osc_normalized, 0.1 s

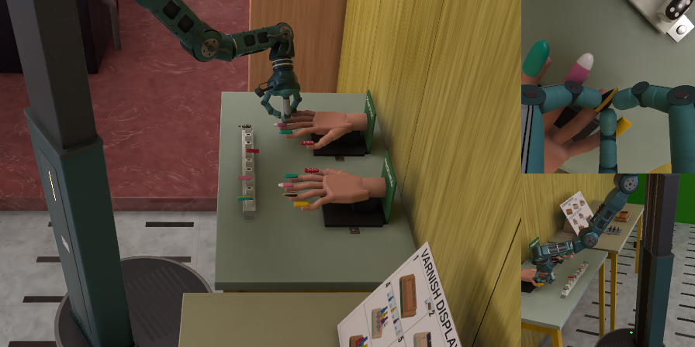R 507 -84 65, 0 -6 -100, 44 90 -5, 14, tips 0 -17 137, 12 7 135, -13 7 136. Base. Camera -514 -1333 1151, 47 62 -63, 81 -59 3

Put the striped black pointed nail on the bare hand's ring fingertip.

[0.000, 0.000, 0.000, 0.000, 0.000, 0.000, 0.99, 0.000, 0.000, 0.000, 0.000, 0.000, 0.000, 0.000, 0.000, 0.000, 0.000, 0.000, 0.000]
